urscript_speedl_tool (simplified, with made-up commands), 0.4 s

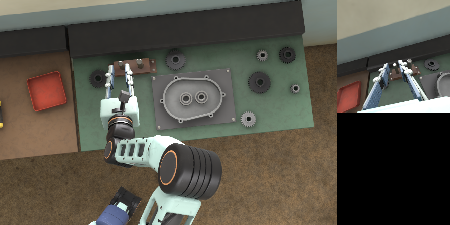R -151 1294 221, -9 57 82, 99 0 10, 33. Camera 1427, -1 100 8, 100 1 0

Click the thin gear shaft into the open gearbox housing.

speedl(in_tool([-0.055, 0.003, 0.101, 0.00, 0.00, 0.00]), a=5)
rq_move(201)
